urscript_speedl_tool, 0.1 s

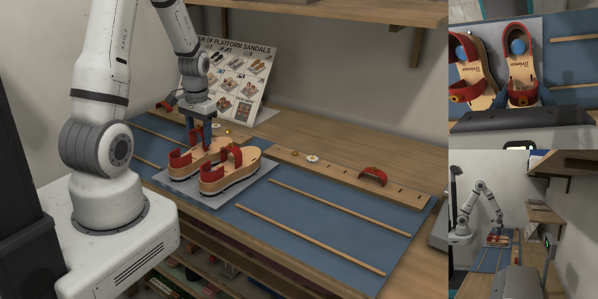R -91 523 1041, 0 100 1, -75 0 66, 56. Base. Camera 1390, -2 48 88, 100 3 0

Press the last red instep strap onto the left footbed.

speedl(in_tool([0.007, -0.005, 0.004, 0.00, 0.00, 0.00]), a=5)
rq_move(148)
set_base([0.000, 0.000, 0.00])
